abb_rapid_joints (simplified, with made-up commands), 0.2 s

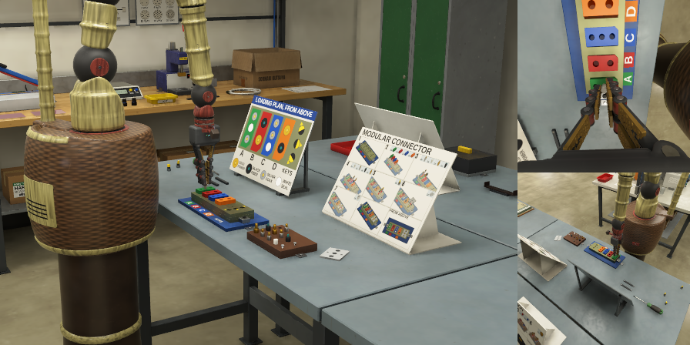R joints 22 9 52 113 -1 7 -95, 350 -126 86, 0 0 -100, -97 26 0, 9. Torso joints 413. Base. Camera -1178 -1857 725, 69 67 -26, 70 -72 0
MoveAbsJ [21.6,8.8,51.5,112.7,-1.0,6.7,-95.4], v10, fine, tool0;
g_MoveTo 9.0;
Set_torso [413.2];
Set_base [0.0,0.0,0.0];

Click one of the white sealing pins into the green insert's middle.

MoveAbsJ [21.6,9.7,52.0,112.1,-1.0,6.2,-95.5], v40, fine, tool0;
g_MoveTo 0.0;
